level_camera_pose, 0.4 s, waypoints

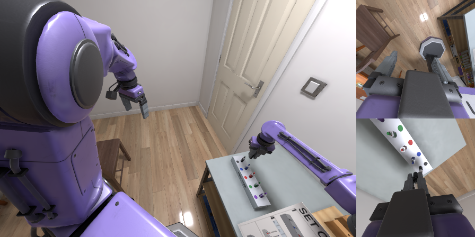R 409 590 341, 0 100 -1, -94 0 35, 14. L -184 335 412, 0 100 0, 86 0 -51, 94. Base. Camera 757, 0 68 73, 100 0 0
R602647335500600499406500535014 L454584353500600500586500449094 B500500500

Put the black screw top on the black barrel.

R600653342500600500400500500000
